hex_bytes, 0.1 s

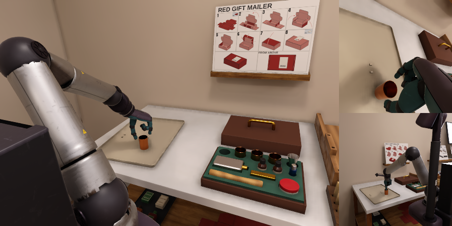R -146 447 848, -1 100 0, 83 0 55, 34, tips 15 13 124, 15 81 126, 6 44 75, -10 41 66, -21 40 59. Base. Camera 521, -3 39 92, 100 7 0

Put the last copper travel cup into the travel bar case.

7FA7FB831800800800B2E7FF84F8008007BE800800800800800800800800800800800800800
